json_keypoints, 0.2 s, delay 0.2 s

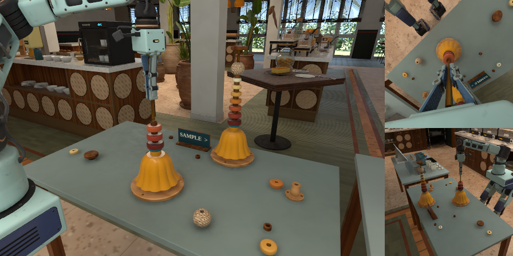R 482 -30 343, 0 0 -100, 42 91 0, 8. Base. Camera -106 -493 524, 81 44 -38, 48 -88 0
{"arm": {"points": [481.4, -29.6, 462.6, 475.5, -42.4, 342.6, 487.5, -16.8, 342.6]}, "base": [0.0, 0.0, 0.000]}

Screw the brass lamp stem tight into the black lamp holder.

{"arm": {"points": [481.4, -29.9, 462.6, 472.3, -49.5, 342.6, 490.7, -10.2, 342.7]}}
